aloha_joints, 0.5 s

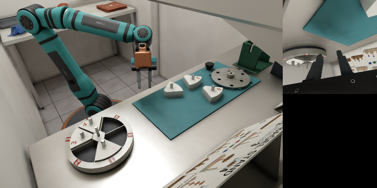R joints -37 -26 129 -49 72 91, 445 92 105, 55 -48 -68, 65 76 -1, 34. Camera 982 -316 583, -64 46 -61, 63 77 -7
[-0.651, -0.449, 2.253, -0.850, 1.262, 1.594, 0.31]

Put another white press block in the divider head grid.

[-0.832, -0.407, 2.230, -0.834, 1.040, 1.414, 0.31]
